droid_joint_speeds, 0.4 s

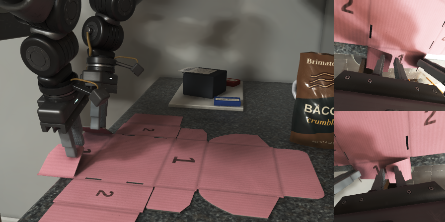R joints 92 23 -116 123 -51 -10 -6, 390 -94 46, -4 27 -96, 15 -95 -28, 26. L joints 94 10 -119 124 -49 -19 25, 372 29 47, 4 -28 -96, 15 -95 28, 26. Torso joints 843. Base. Camera 787 -646 333, -32 89 -31, 94 34 0

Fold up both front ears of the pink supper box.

[-0.12, -0.05, -0.02, -0.11, 0.03, -0.06, -0.07, 0.76, -0.12, -0.03, -0.03, -0.13, 0.03, -0.05, -0.11, 0.77, -0.001, 0.000, 0.000, 0.000]
